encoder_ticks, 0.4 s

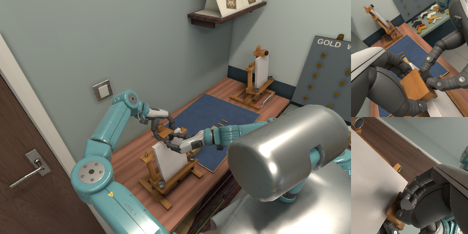R joints 69 29 -65 129 23 -50 -37, 494 44 1119, 95 25 -19, -27 96 -4, 17, tips 15 30 124, 24 61 125, 6 61 126. L joints 113 24 -96 68 132 -70 -32, 534 53 1116, -20 -5 -98, -23 97 0, 48, tips 16 -15 124, 24 -78 125, 6 -78 126. Torso joints 297. Base. Camera -17 299 1696, 68 -37 -64, -52 -85 -6
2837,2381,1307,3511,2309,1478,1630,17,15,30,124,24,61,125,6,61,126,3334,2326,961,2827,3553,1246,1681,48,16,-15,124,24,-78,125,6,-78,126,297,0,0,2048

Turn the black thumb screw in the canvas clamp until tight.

2720,2366,1367,3517,2197,1538,1719,2,17,47,119,22,53,122,6,51,121,3334,2326,961,2826,3553,1246,1680,33,17,-50,114,23,-60,121,6,-61,121,297,0,0,2048
